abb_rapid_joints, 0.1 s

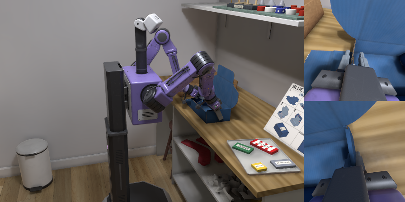R joints 138 17 38 119 -81 -48 106, 501 -93 33, 47 0 -88, 2 -100 1, 12. L joints 153 -8 16 137 2 54 -19, 513 145 65, 87 -7 -49, -8 -100 1, 30. Torso joints 644. Base. Camera -259 -1583 778, 21 91 -37, 97 -23 -1
T_ROB_R: MoveAbsJ [138.0,17.4,38.2,119.3,-81.2,-48.2,106.1], vmax, fine, tool0;
T_ROB_R: g_MoveTo 12.4;
T_ROB_L: MoveAbsJ [153.2,-7.8,16.2,137.2,1.7,54.3,-19.1], vmax, fine, tool0;
T_ROB_L: g_MoveTo 30.0;
Set_torso [644.2];
Set_base [0.0,0.0,0.0];

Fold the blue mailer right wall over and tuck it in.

T_ROB_R: MoveAbsJ [138.0,17.4,38.3,119.3,-81.2,-48.2,106.2], vmax, fine, tool0;
T_ROB_R: g_MoveTo 0.4;
T_ROB_L: MoveAbsJ [154.6,-4.8,16.2,137.9,1.8,51.3,-17.9], vmax, fine, tool0;
